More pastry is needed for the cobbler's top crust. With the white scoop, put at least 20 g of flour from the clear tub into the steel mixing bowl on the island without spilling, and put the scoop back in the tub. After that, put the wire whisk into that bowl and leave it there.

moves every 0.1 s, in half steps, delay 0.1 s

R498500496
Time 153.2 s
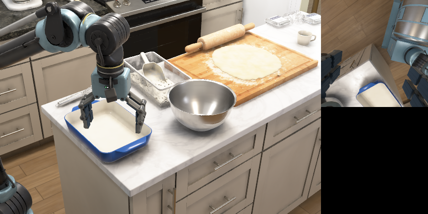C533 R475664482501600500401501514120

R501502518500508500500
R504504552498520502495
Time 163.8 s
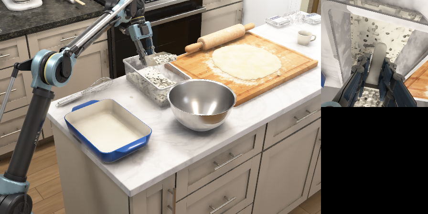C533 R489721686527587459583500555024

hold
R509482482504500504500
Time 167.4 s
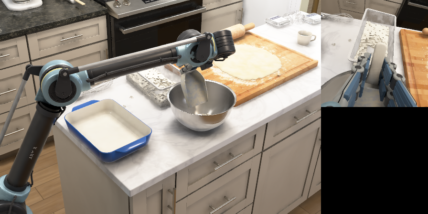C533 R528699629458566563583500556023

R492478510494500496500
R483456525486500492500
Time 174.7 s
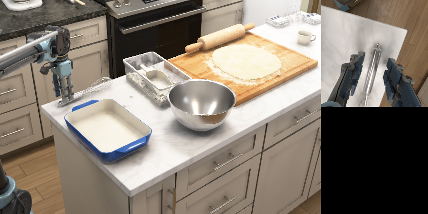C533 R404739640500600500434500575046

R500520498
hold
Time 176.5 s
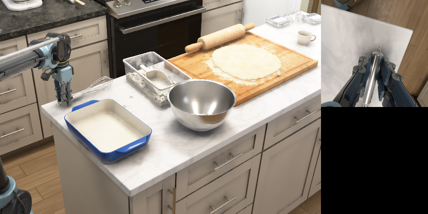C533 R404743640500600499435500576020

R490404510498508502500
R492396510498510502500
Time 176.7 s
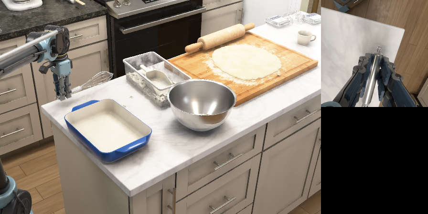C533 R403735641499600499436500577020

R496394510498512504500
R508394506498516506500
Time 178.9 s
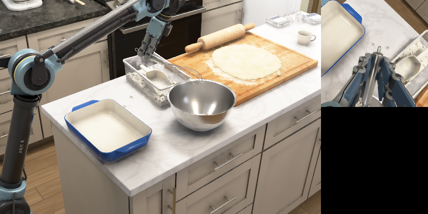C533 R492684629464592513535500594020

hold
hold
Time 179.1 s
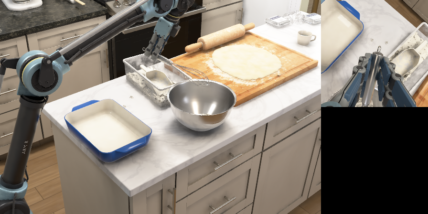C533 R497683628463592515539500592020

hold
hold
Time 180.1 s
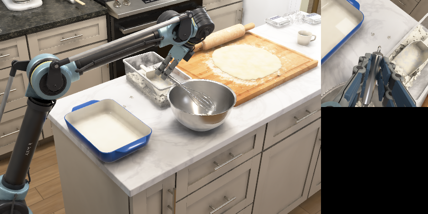C533 R508703623451585521539500592020

R514532490500500502500
R508522494
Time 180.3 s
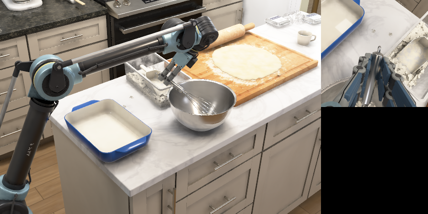C533 R510708622450584521539500592020

R504512498
R502502498
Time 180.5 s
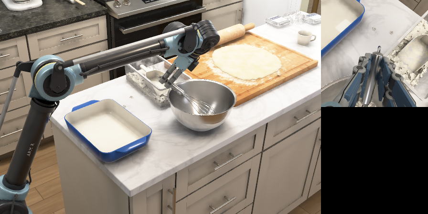C533 R510710622449584521539500592020

hold
hold
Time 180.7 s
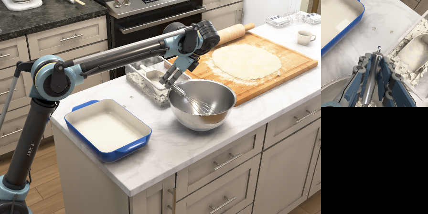C533 R510710622450584521539500592020

hold
hold
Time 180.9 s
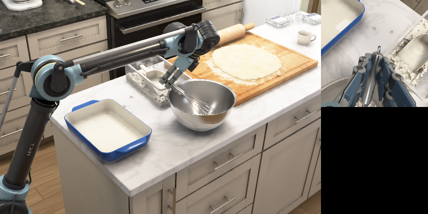C533 R510710622450584521539500592020

hold
R500498498500500500528
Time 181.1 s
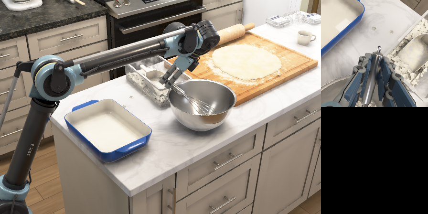C533 R510710622450584521539500592020

hold
hold
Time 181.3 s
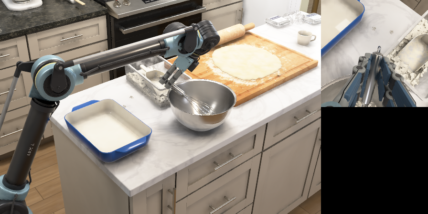C533 R510710622450584521539500592026

hold
hold
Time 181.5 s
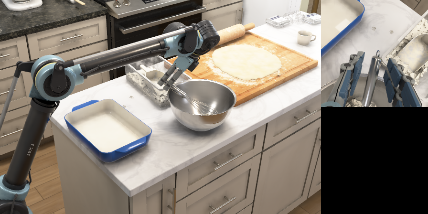C533 R510710622450584521539500592048

hold
R500490496500500500503
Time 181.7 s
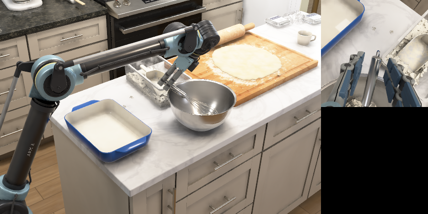C533 R510710622450584521539500592048

R500472496
R500450496500500498511
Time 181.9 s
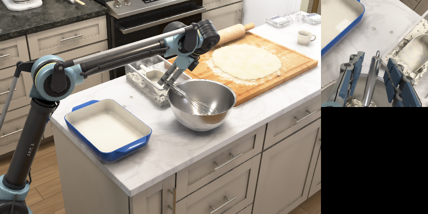C533 R510709622450584521539500592051

R500430498498500492500
R500418498494500486514
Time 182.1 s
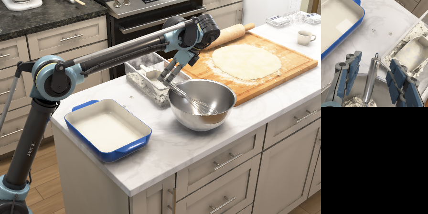C533 R510703622451584521539500592059

R500416496491500478500
R502420496489500474515
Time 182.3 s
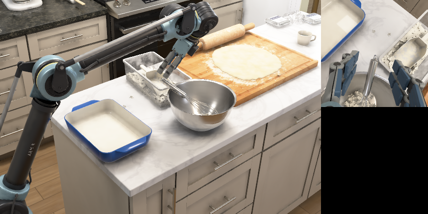C533 R511694622456588518539501592073

R500426496489500472500
R500438498489500476508
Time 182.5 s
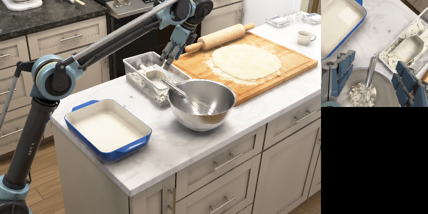C533 R511685622465592515539500592085

R500450496491500482500
R502468498496500488500
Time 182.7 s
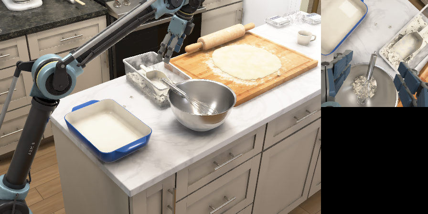C533 R511679622472596511539501592091

hold
R500496496500500498500
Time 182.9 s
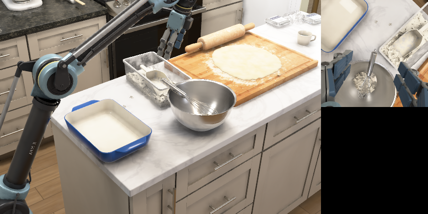C533 R511676622476597510539500592091

hold
hold
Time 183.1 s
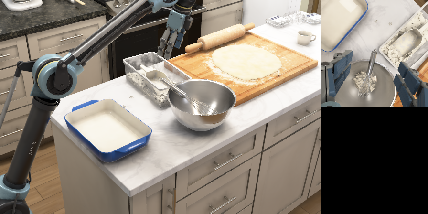C533 R511677622476597510539500592091

hold
hold
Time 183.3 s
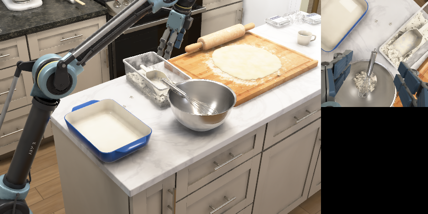C533 R511677622476597510539500592090

hold
hold
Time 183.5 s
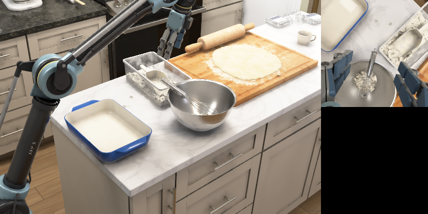C533 R511677622476597510539500592090

hold
hold
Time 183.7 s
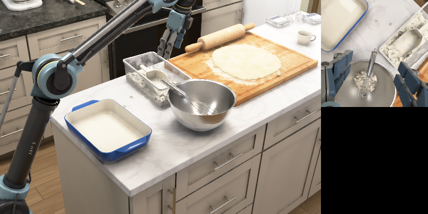C533 R511677622476597510539500592090

done
